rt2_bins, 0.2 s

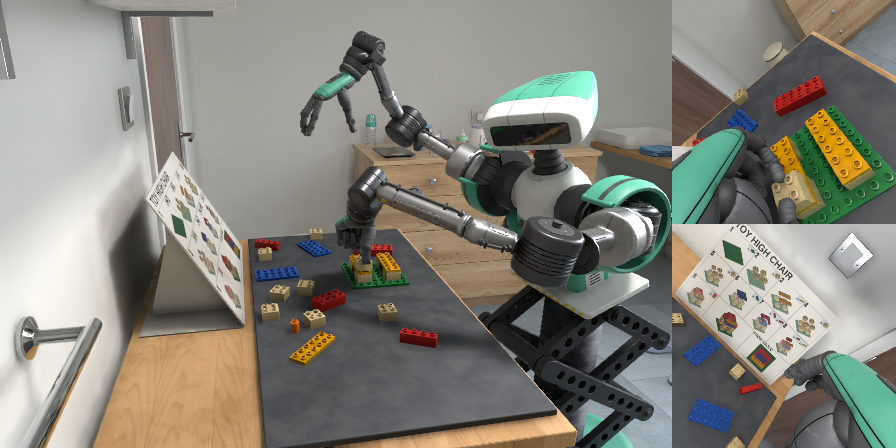R 541 -278 312, 0 -1 -100, 100 0 0, 96, tips 15 -12 123, 21 106 124, 4 106 125, -13 107 122, -28 104 102. L 560 -27 63, 0 0 -100, 18 98 0, 8, tips 18 -31 107, 18 -63 108, 6 -45 63, -10 -42 56, -22 -42 51. Base. Camera 979 949 513, -33 -89 -32, -94 35 -1

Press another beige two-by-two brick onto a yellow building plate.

0 128 128 128 128 128 128 0 128 128 128 128 128 128 128 128 128 128 128 128 128 128 128 128 128 120 134 127 128 255 128 128 128 128 128 128 128 128 128 128 128 128 128 128 128 128 128 128
